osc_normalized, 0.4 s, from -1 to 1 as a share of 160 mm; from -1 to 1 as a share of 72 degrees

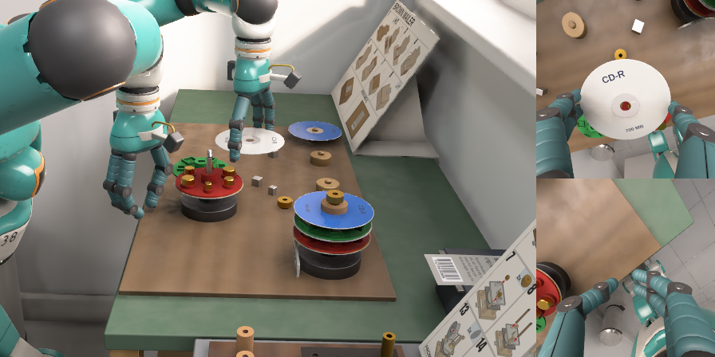R 342 -20 106, 0 -1 -100, -54 -84 1, 19, tips 0 -19 145, 12 18 147, -12 17 147. L 481 190 135, 1 0 -100, -29 -96 0, 113, tips 0 66 146, 12 -65 147, -12 -65 147. Base. Camera 571 -882 567, -5 90 -43, 100 7 5

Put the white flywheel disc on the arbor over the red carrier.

[-0.044, -0.255, -0.040, 0.009, 0.003, 0.037, 0.70, 0.000, 0.000, 0.000, 0.000, 0.000, 0.000, 0.000, 0.000, 0.000, -0.342, -0.173, 0.049, 0.000, 0.000, 0.000, -0.56, 0.000, 0.000, 0.000, 0.000, 0.000, 0.000, 0.000, 0.000, 0.000, 0.000, 0.000, 0.000]
